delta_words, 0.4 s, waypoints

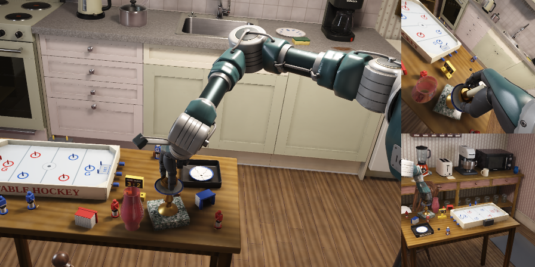R -36 645 864, -3 100 -1, -22 1 97, 35, tips 12 20 124, 25 70 125, 6 71 125, -10 41 57, -22 41 52. Camera 770, 4 50 86, 100 -7 0

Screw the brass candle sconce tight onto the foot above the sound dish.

R right 1 down 3 away 1 cw 45 close 15t506538486i497483495m499481493r499502498l500501499
